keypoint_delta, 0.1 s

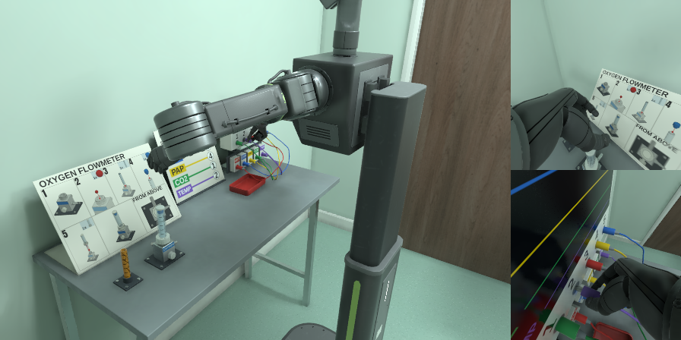R -18 566 1643, -63 78 0, 52 42 74, 5, tips 12 27 104, 13 51 105, 6 38 53, -8 36 47, -19 35 43. L -268 424 1002, -30 77 57, 88 0 47, 21, tips 13 -16 104, 13 -63 106, 5 -36 62, -8 -34 55, -18 -33 50. Base. Camera 736, 1 40 92, 100 -1 0

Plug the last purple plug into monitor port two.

R503500498502502503497498497t504513496i503486495m500500500r500500500l501499501 L499500501497501497505501501t500500500i500500499m500499500r500500500l500500500 B500500500
